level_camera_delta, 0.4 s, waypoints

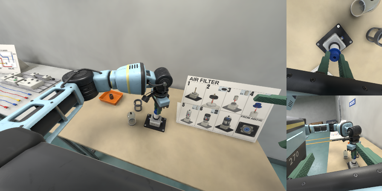R 297 182 127, -94 7 32, 31 -9 94, 110. L 80 421 342, 0 100 0, -33 0 94, 23. Base. Head 15 42. Camera 1408, 0 67 74, 100 0 0

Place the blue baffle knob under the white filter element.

R500500500 L501500499500502500514 B500500500 E499500
